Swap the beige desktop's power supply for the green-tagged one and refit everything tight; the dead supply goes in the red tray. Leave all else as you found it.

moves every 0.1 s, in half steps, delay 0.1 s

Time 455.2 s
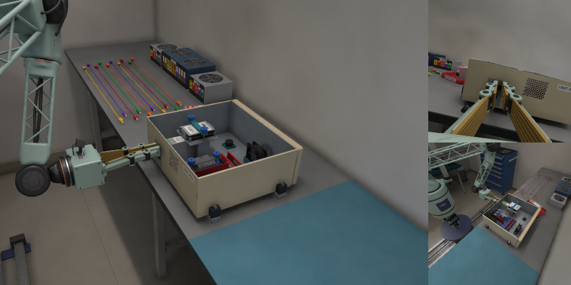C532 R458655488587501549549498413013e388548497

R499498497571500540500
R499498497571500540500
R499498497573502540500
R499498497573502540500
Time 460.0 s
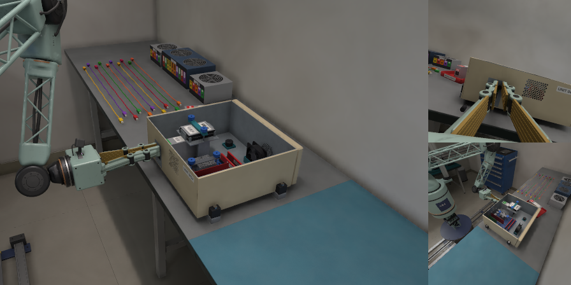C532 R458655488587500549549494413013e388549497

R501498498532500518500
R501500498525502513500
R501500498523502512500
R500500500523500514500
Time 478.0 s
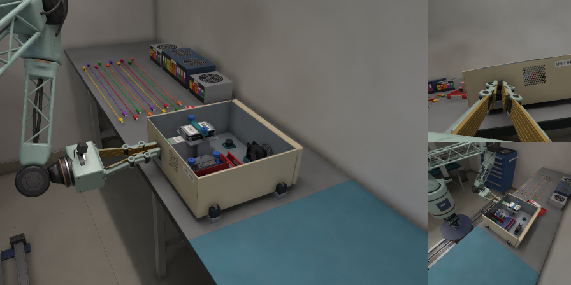C532 R458655487587500549547531417013e388549497

R500500500523500514500
R500500500533500520500
R500500500555500530500
R500500500569502539500
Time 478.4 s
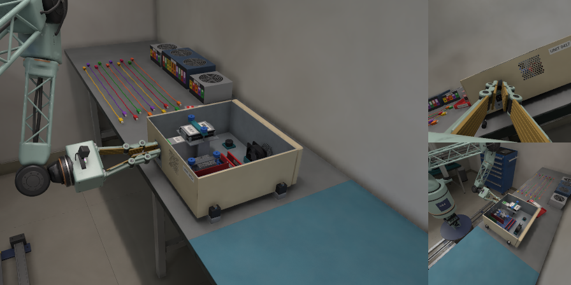C532 R458655487587500549539562431013e388548497

R500502500573500540500
R500500500573500540500
R500500500571500540500
R500500500553500531500
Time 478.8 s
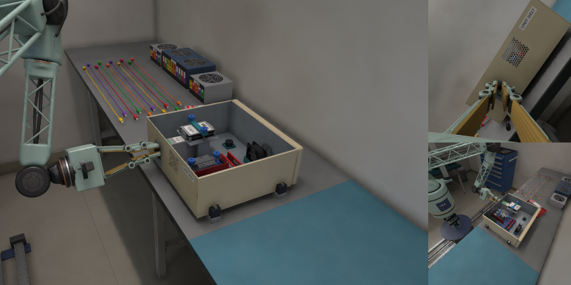C532 R458655487587500549518594469013e388549497

R500500500533500520500
R500500500526500516500
R500500500525500513500
R500500500525500513500
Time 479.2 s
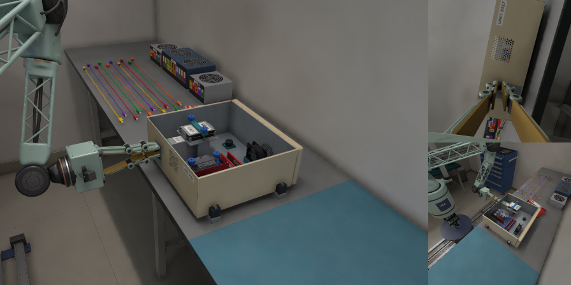C532 R458655487587500549502600495013e388548497

R500498500524500515500
R500498500523500514500
R500498500523500512500
R500500500535500516500
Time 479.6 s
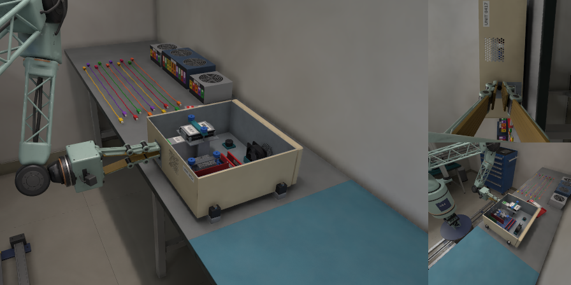C532 R458655487587501549492599512013e388548497

R500498500553500529500
R500498500567500538500
R500498500553500531500
R500498500525502513500
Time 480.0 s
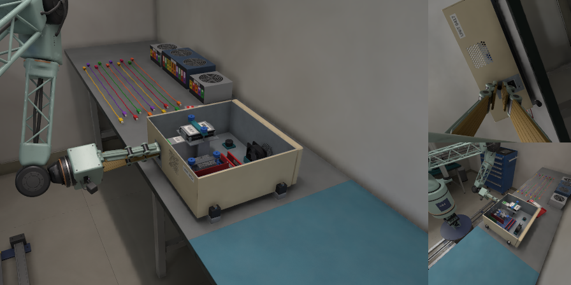C532 R458655487587500550472582549013e388549497

hold
hold
hold
R501498498502500501500
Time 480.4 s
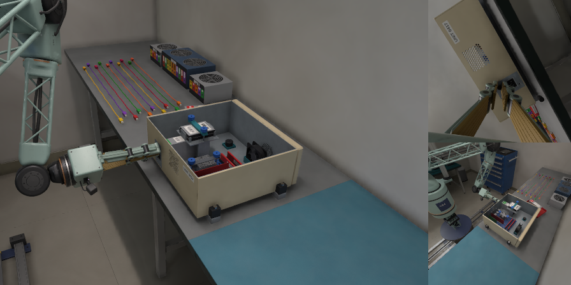C532 R458655488587500549469579554013e388548497

R501498498509500505500
R501498498518500509500
R500498500522500510500
R500498500522502510500
